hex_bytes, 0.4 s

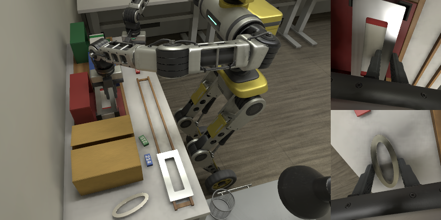R -150 691 1019, 0 100 1, -100 0 -2, 48. L -212 643 670, 1 100 0, 96 -1 26, 19. Base. Camera 711, 0 74 68, 100 0 0

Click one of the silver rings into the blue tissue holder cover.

7FE80376E800800800A89800800800800800800FFF800800800
